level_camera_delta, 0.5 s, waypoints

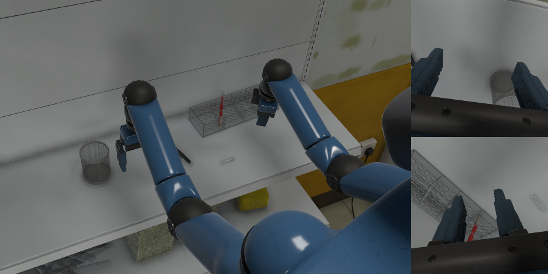R 239 1074 1145, -2 96 29, -13 28 -95, 40. L -101 1053 931, 0 100 0, -90 0 -43, 94. Camera 1205, 5 72 70, 100 -6 0

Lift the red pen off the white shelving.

R452496517532405463500 L500500500
